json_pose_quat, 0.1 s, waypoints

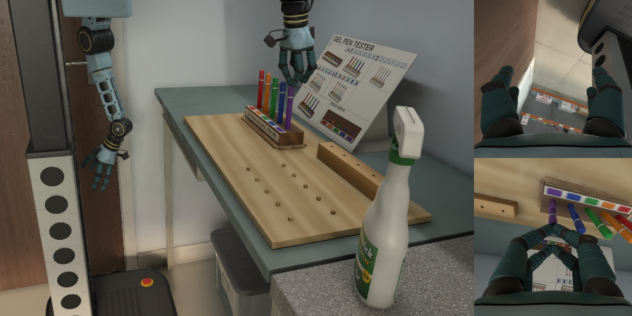R 508 -225 1102, 17 3 -99, -22 97 0, 0, tips 18 -6 131, 19 6 132, -19 4 130, -19 -6 131. L -21 284 642, -50 8 -86, 27 -93 -25, 112, tips 19 66 131, 19 -66 131, -19 -66 131, -19 66 131. Base. Camera 15 -1149 1323, 32 86 -40, 94 -32 5
{"right": {"position": [0.508, -0.225, 1.102], "rotation": [0.086, -0.112, 0.990, 0.007], "gripper": 0.000, "thumb": [0.018, -0.006, 0.131], "index": [0.019, 0.006, 0.132], "middle": [-0.019, 0.004, 0.130], "ring": [-0.019, -0.006, 0.131]}, "left": {"position": [-0.021, 0.284, 0.642], "rotation": [0.087, -0.950, -0.163, 0.251], "gripper": 0.112, "thumb": [0.019, 0.066, 0.131], "index": [0.019, -0.066, 0.131], "middle": [-0.019, -0.066, 0.131], "ring": [-0.019, 0.066, 0.131]}, "base": [0.000, 0.000, 0.000]}

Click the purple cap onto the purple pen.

{"right": {"position": [0.508, -0.225, 1.084], "rotation": [0.085, -0.112, 0.990, 0.008], "thumb": [0.018, 0.026, 0.108], "index": [0.019, -0.038, 0.091], "middle": [-0.019, -0.036, 0.093], "ring": [-0.019, 0.035, 0.094]}, "left": {"position": [-0.021, 0.283, 0.643], "rotation": [0.086, -0.951, -0.160, 0.250]}}
